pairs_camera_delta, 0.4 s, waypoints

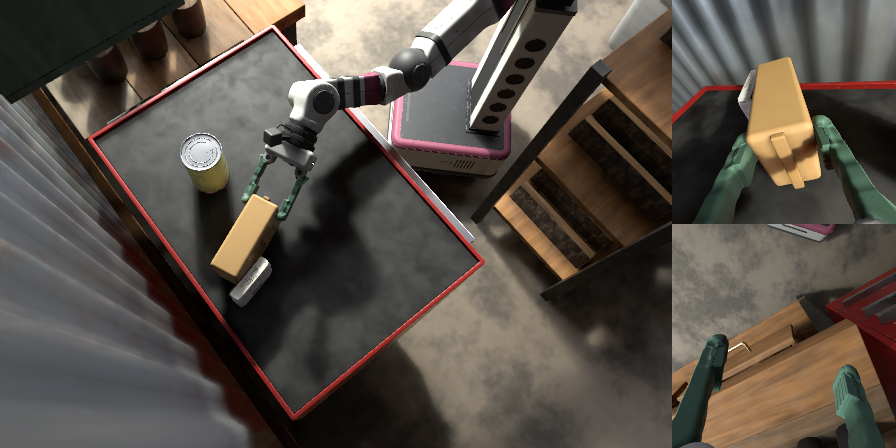R -86 -715 1294, -4 32 95, -11 94 -33, 100. L -127 -35 1017, -44 89 6, -89 -45 12, 53. Camera 1030, 4 -32 -95

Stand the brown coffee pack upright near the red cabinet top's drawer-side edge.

R: position x=+0 y=+0 z=+0 | L: position x=+65 y=+12 z=-2 rotation rx=+3.5 ry=-3.8 rz=-14.5 grip=-10
